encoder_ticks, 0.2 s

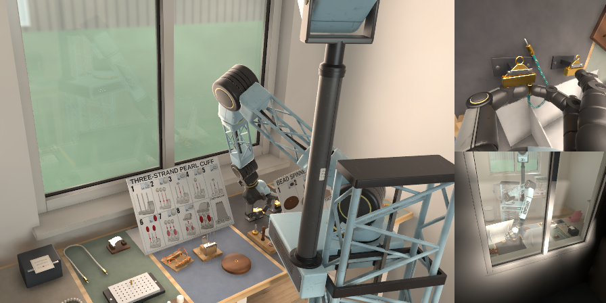R joints -51 55 -35 118 8 16 88, 615 101 43, 16 -40 -90, 36 -83 43, 3, tips 0 -15 158, 30 95 176, 0 11 161, -30 95 176. Torso joints 545. Camera -957 645 1054, 89 -21 -40, -21 -98 4
1462,2674,1654,3390,2142,2232,3047,3,0,-15,158,30,95,176,0,11,161,-30,95,176,545

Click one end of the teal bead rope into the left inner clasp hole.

1463,2676,1653,3383,2143,2235,3049,0,0,0,148,30,95,176,0,-12,145,-30,95,176,545
